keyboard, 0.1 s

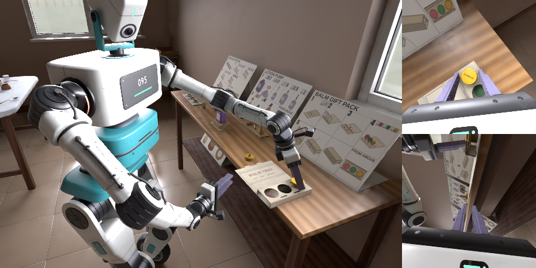R 117 628 808, 59 0 80, 0 100 1, 19. L 370 583 746, 42 91 -1, -4 0 -100, 58. Base. Camera 628, 0 46 89, 100 -1 0

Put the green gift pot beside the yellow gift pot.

L> r3
